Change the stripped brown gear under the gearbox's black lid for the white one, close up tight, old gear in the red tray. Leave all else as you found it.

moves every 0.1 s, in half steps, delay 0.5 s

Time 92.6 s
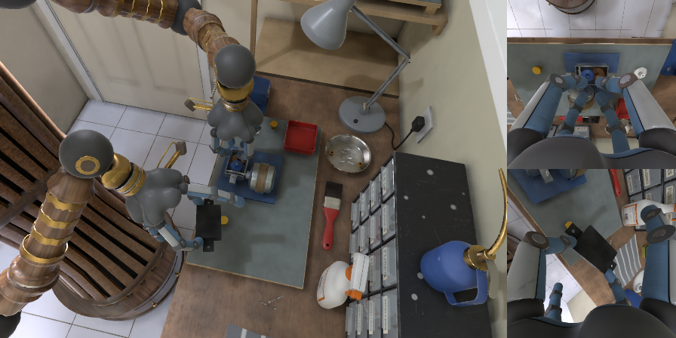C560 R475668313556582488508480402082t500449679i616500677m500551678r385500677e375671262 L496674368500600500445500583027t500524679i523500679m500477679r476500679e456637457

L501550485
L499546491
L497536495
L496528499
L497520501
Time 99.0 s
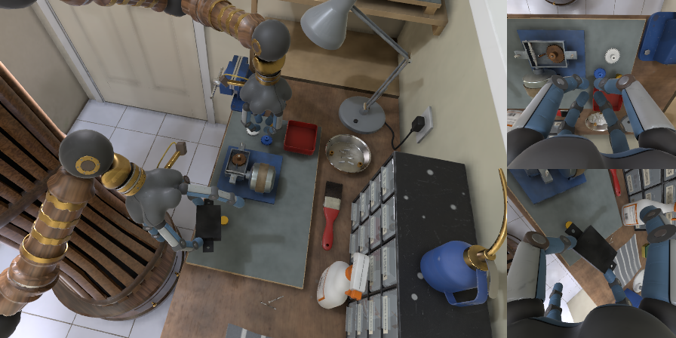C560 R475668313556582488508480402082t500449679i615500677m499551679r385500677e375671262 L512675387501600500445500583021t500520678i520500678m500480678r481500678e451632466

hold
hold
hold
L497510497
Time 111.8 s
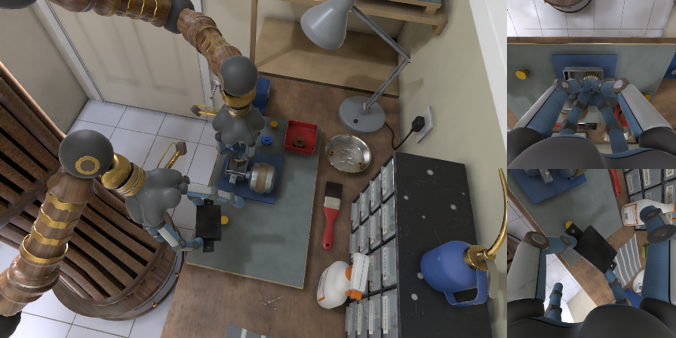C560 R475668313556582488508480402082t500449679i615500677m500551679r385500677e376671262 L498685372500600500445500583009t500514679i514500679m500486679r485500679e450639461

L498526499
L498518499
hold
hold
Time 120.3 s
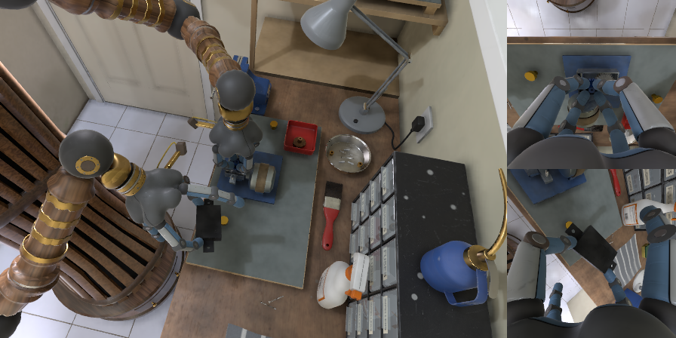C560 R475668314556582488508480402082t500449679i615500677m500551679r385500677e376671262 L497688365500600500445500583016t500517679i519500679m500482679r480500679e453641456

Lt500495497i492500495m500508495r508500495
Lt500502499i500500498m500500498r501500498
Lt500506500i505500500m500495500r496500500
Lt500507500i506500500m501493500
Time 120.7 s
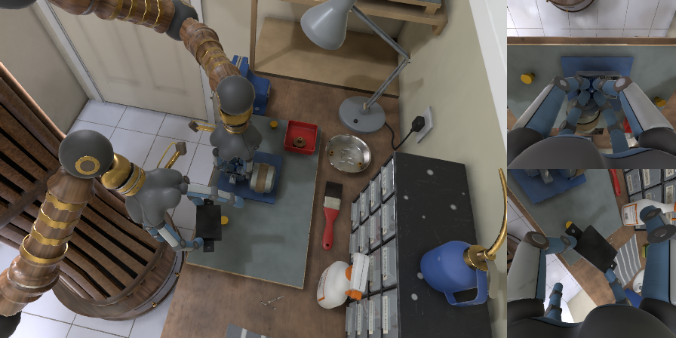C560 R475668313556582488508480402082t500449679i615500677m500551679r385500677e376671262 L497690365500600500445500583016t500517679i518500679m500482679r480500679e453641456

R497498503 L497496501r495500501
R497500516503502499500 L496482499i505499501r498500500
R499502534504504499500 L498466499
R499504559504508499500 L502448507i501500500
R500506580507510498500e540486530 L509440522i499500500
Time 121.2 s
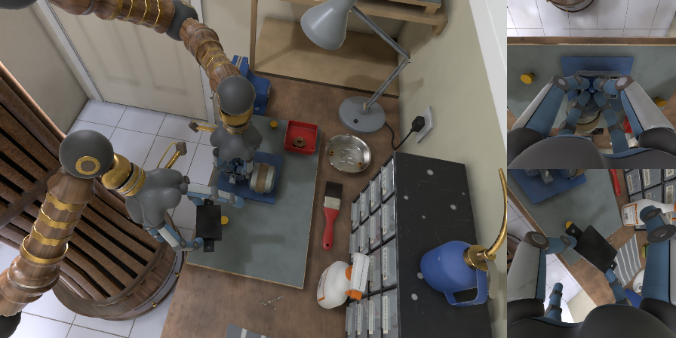C560 R475668313556582488508480402082t500449679i615500677m500551679r385500677e376671262 L497690365500600500445500583021t500521678i520500678m500480678r479500678e453641456

R500508593509512497500e542484537 L526460547m500501500
R502510596509514497500e542486546 L542486569
R501512597509512497500e540486551 L550500578
R502514596509512497500e535486552 L549504580
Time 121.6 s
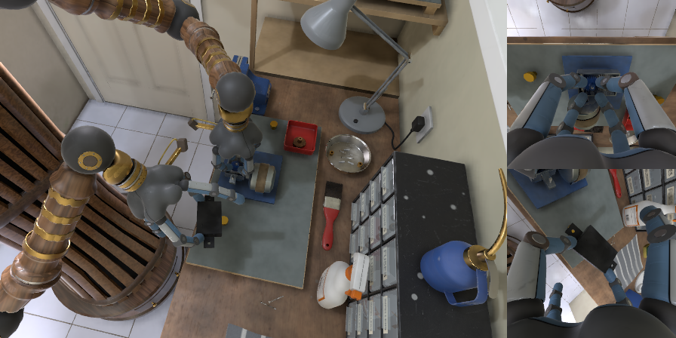C560 R476669319556582489506482402082t500449679i615500677m500551679r385500677e379671266 L497685365500600500445500583030t500525679i525500679m500475679r476500679e455639456

R500518595511512497500m499481494e531484553 L548504577
R500520593512512496500e528484554 L549502575
R502520587509512497500e526484553 L548502577
R501520578508510496500e521484549 L546504577
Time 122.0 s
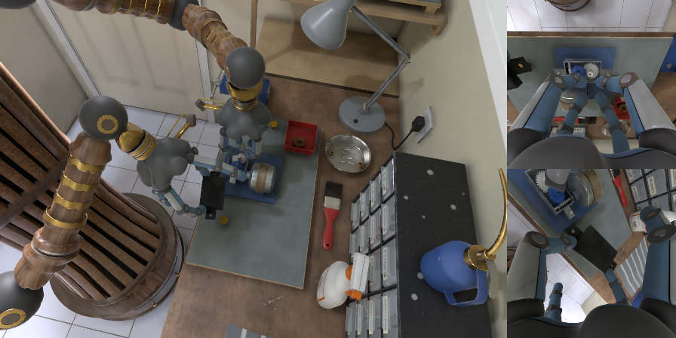C560 R477672340556582488495489401082t500449679i615500677m500551679r385500677e389667276 L504678377500600500445500583029t500525679i524500679m500476679r476500679e452634464

R499520552507506498500 L543508572
R497522527 L538514561
R498514506503500499500 L525518540e489518494
L511520518e487540481
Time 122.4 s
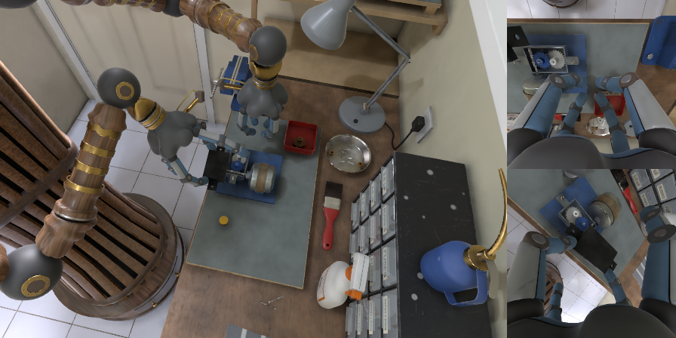C560 R477676361556582488485496401082t500449679i615500677m499551679r385500677e395663288 L516680394499600500445500583029t500525679i524500679m500476679r476500679e447629471

R497498497 L501514504e491530484
hold
hold
hold
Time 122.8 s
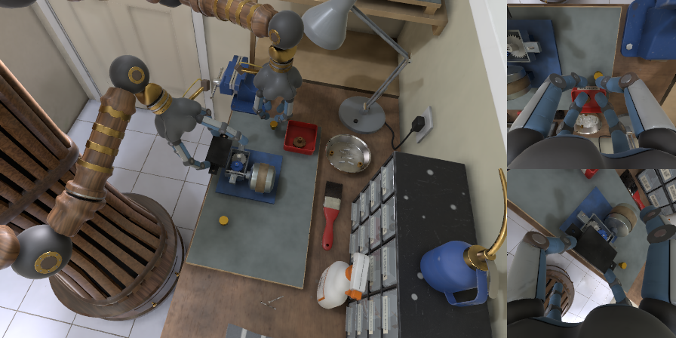C560 R478681372556582488480499402082t500449679i615500677m499551679r385500677e396663293 L526683410499600500445500583029t500525679i524500679m500476679r476500679e444628473

R516500497 Lt500505500i506500500m500494500r494500500
R534502492 L498500499
R547502491 L498510499i505500500
R552504490 L498522499
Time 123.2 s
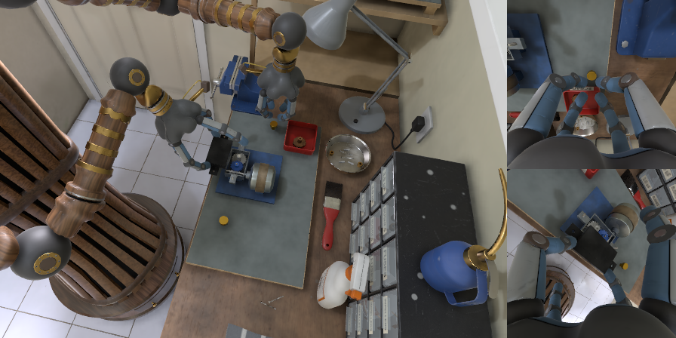C560 R478681371556582488480500402082t500449679i615500677m499551679r385500677e396663293 L527685411500600500445500583029t500525679i524500679m500476679r476500679e443632471

R541508491e520486496 L496538499
R523514493e512492496 L496548499
R508514496 L496544499
R500514500 L496534501
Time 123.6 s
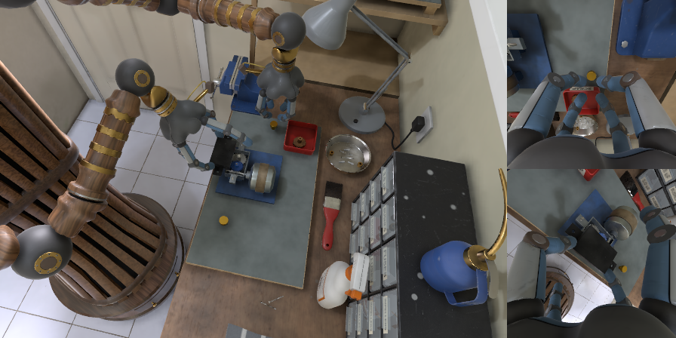C560 R483682371556582488480500402082t500449679i615500677m499551679r385500677e399661293 L527686411500600500445500583038t500529679i529500679m500472678r471500679e443632471

R496514501 L496526499
R496514499 L496518499
R498516499 L498510499
R498514499
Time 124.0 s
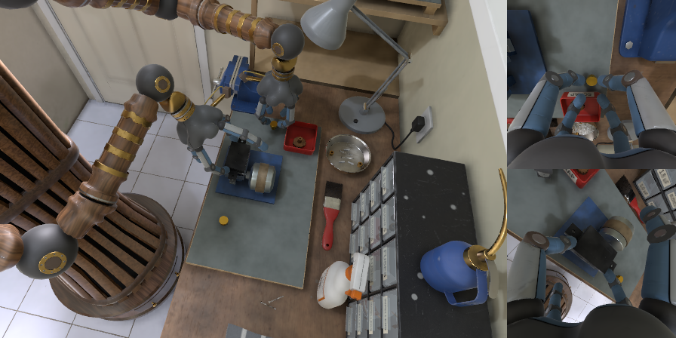C560 R492685369556582488480500402082t500449679i615500677m499551679r385500677e401659292 L527695411500600500445500583040t500530679i530500679m500470679r470500679e441636469

R496508499
hold
hold
R498492499 L496484499
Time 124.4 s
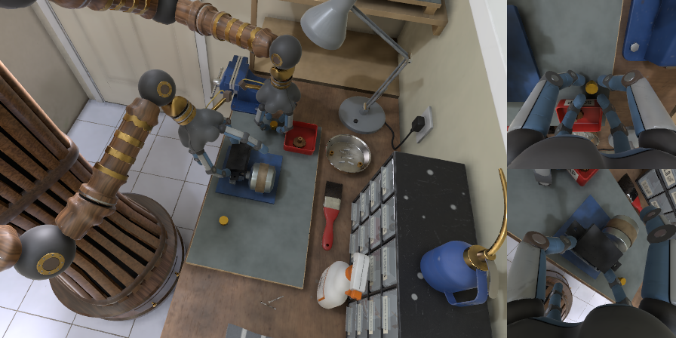C560 R492688369556582488480500402082t500449679i615500677m500551679r385500677e399660292 L527701411500600500445500583040t500530679i530500679m500470679r470500679e440637468

R498484499 L496470499
R496476499 L498462499
R489472501 L498460499
R475474504 L496460499
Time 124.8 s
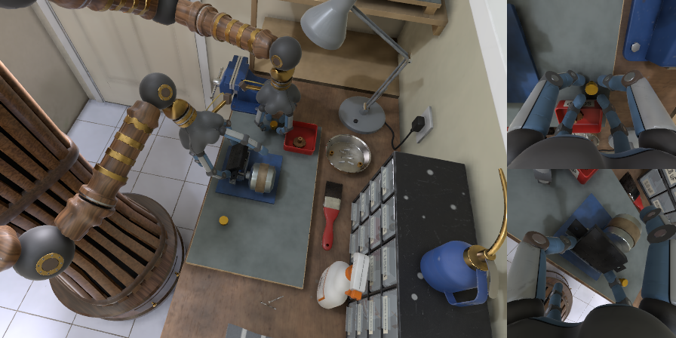C560 R492689369556582488480500402082t500449679i615500677m500551679r385500677e399661292 L527701411500600500445500583040t500530679i530500679m500470679r470500679e440637468

R460476506e500500500 L496460501
R451480507 L497460501
R452484505500502500500 L498464499
R458492507 L496478499
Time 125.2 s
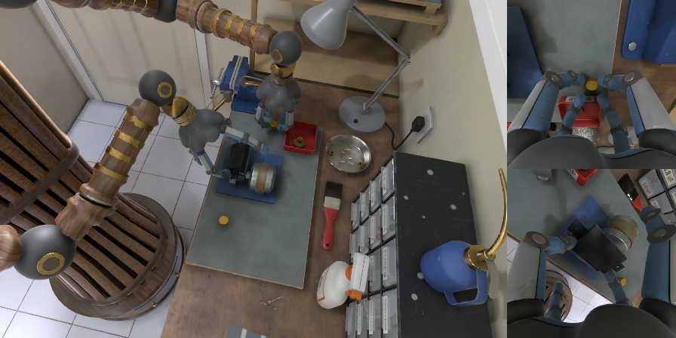C560 R492686369556582489480500402082t500449679i615500677m499551679r385500677e400660293 L527695411500600500445500583040t500530679i530500679m500470679r470500679e441635469

R468496506e487508513
R482498502e492506512
hold
hold
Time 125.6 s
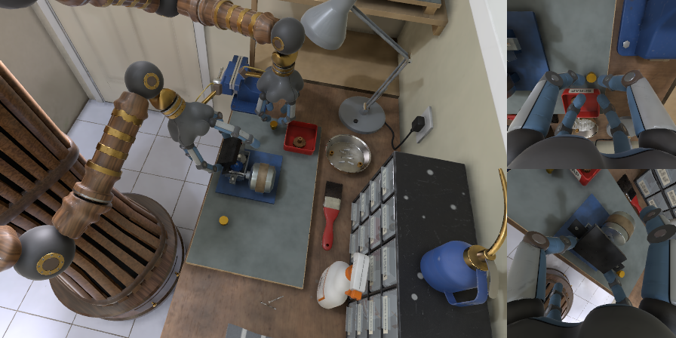C560 R483681371556582489480500402082t500449679i615500677m499551679r385500677e398662293 L527687411500600500445500583040t500530679i530500679m500470679r470500679e443632471

hold
L483484494489498503500t500503500i503500500m500497500r497500500
L467472487475498504500t500509500i509500500m500491500r492500500
L459470484470498507500t500514500i514500500m500486500r487500500
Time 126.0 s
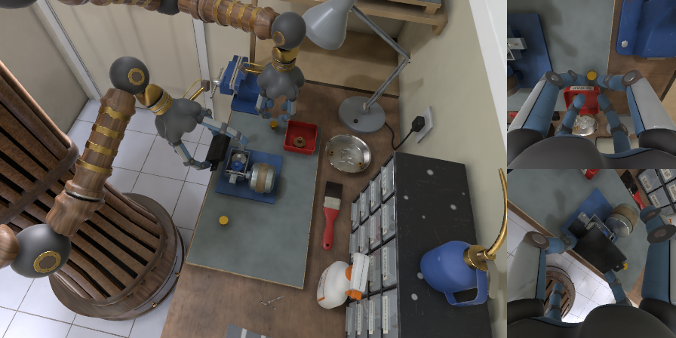C560 R478680372556582488480500402082t500449679i615500677m499551679r385500677e395664294 L527685411500600500445500583040t500530679i530500679m500470679r470500679e443631471

L459472484470496507500t500517500i517500500m500483500r483500500
L460476482470496509500t500517500i518500500m500482500r481500500
R498498499 L458478480468496508500t500517500i519500500m500481500r481500500
L459482478470496509500t500517500i519500500m500481500r481500500
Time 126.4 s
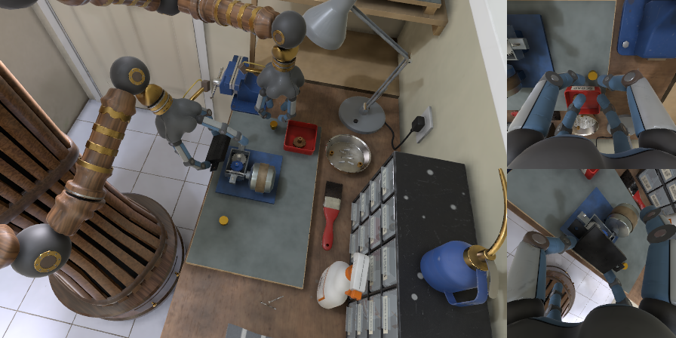C560 R478680372556582488480500402082t500449679i615500677m499551679r385500677e395663294 L525683410499600494444504583042t500531679i531500679m500469679r469500679e439633472

L459488478470498509500t500518500i519500500m500481500r481500500e460522495
L458494475470498509500t500518500i519500500m500481500r481500500e457512502
L456498473470498509500t500515500i515500500m500485500r485500500e457520496
Rm501481494 L461502470472498508500
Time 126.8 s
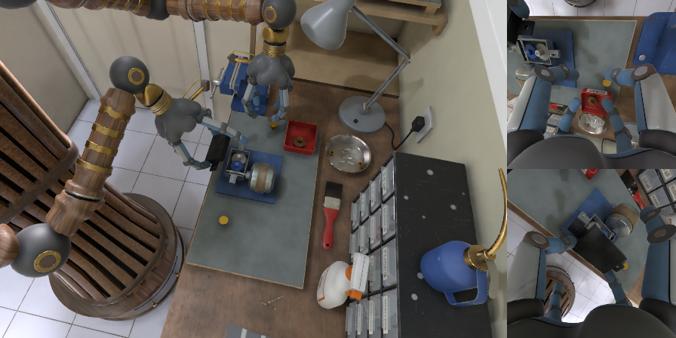C560 R478680372556582488480500402082t500449679i615500677m499551679r385500677e395663294 L516677405494595471441520578082t500552679i550500679m500450679r450500679e429640471

L468504470478498508500
L476504471488500504500t500501500
L484506473493500502500
L489506475
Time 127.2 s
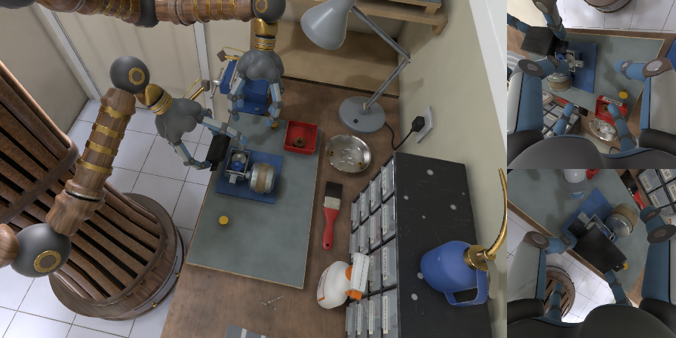C560 R478680372556582488480500402082t500449679i615500677m499551679r385500677e395663294 L507675399490586449438534570127t500574679i573500679m500427679r427500679e419644470

L492504480
hold
L497500497
hold
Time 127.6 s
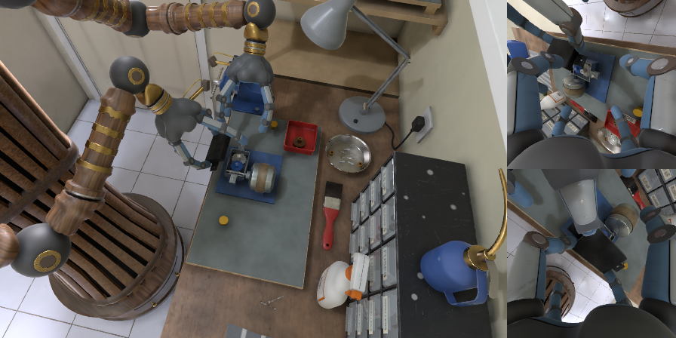C560 R478680372556582488480500402082t500449679i615500677m500551679r385500677e395663294 L501676392487577438436541565139t500580679i579500679m500421679r421500679e414650466

L496498499
L496498499
L496504494
L496510492
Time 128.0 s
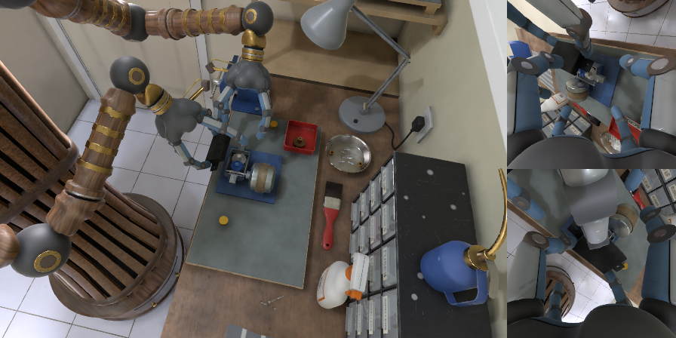C560 R478680372556582488480500402082t500449679i615500677m500551679r385500677e395663294 L500677389487577437435541564139t500580679i579500679m500421679r421500679e414651465

L501514492
L504512493
L508510494
L512510496
L512510496
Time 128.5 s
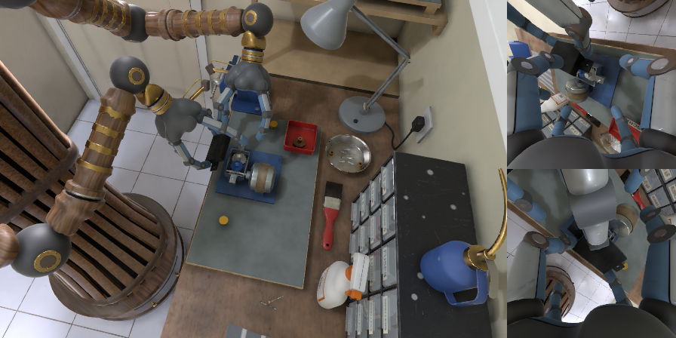C560 R478680372556582488480500402082t500449679i615500677m500551679r385500677e395663294 L500678388487577437435541564139t500580679i579500679m500421679r421500679e414652464

L509512497
L509512499
L507512498
L503510497
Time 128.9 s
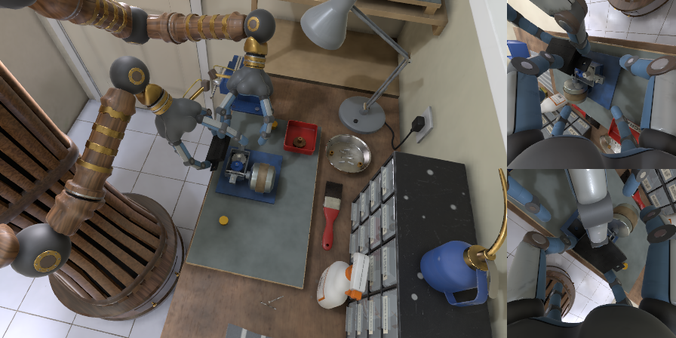C560 R478680372556582488480500402082t500449679i615500677m500551679r385500677e395663294 L502681387487577437435541564139t500580679i579500679m500421679r421500679e416652463

L501508498
L500504500
L498500499
hold
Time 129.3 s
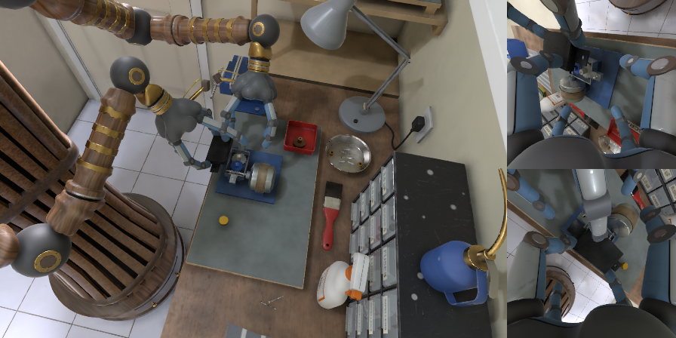C560 R478680372556582488480500402082t500449679i615500677m500551679r385500677e395663294 L505684386487577437435541564139t500580679i580500679m500421679r421500679e417653462

hold
L501476511t500497500i498500500m500503500r503500500
L504456520503500499500t500491500i492500500m500509500r508500500
L512458527511502497500t500488500i488500500m500512500r512500500
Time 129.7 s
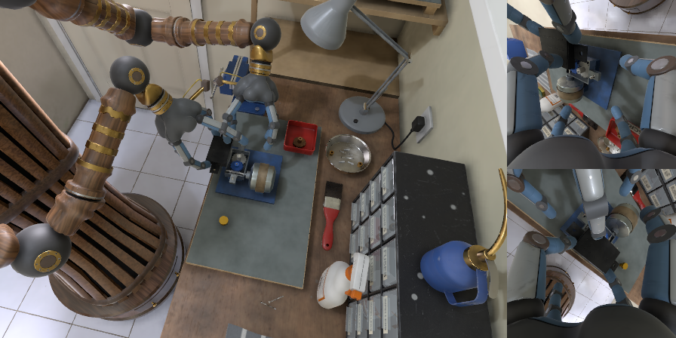C560 R478680372556582488480500402082t500449679i615500677m500551679r385500677e395663294 L506686386487577437435541564139t500580679i580500679m500421679r421500679e418653462

L520470530519502494500t500490500i488500500m500512500r512500500
L523480527523502493500t500490500i488500500m500512500r512500500
L523490525525502494500t500489500i488500500m500512500r512500500
L523496525526502492500t500488500i488500500m500512500r512500500
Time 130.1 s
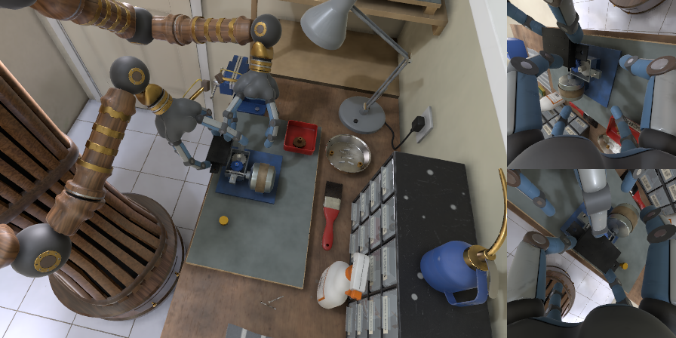C560 R478680372556582488480500402082t500449679i615500677m500551679r385500677e395663294 L506681389487577438435541564133t500577679i578500679m500424679r424500679e419651464

L523500525526504492500t500488500i488500500m500512500r512500500
L523504525526504492500t500488500i488500500m500512500r512500500
Rm499481494 L523508525526502492500t500488500i487500500m500512500r512500500
L522510522526502492500t500488500i487500500m500512500r512500500e531476502
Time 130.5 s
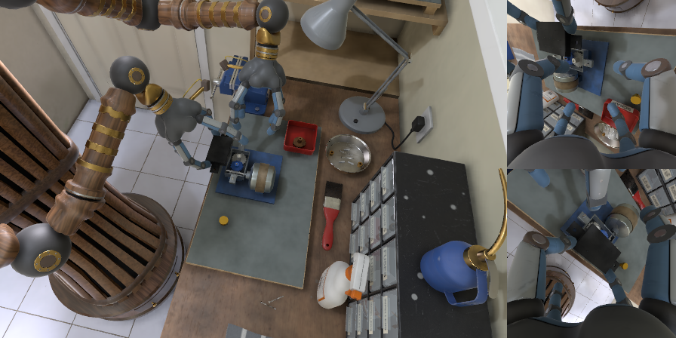C560 R478680372556582488480500402082t500449679i615500677m500551679r385500677e395663294 L512677396489587452438532572104t500563679i563500679m500438679r438500679e427642470

L522514522528504492500t500487500i487500500m500512500r512500500e532478500
L523516525528504492500t500487500i487500500m500512500r512500500
L521516524525502494500t500498499i497500499m500502499r502500499
L518516521523502495500t500496498i492500497m500507497r507500497
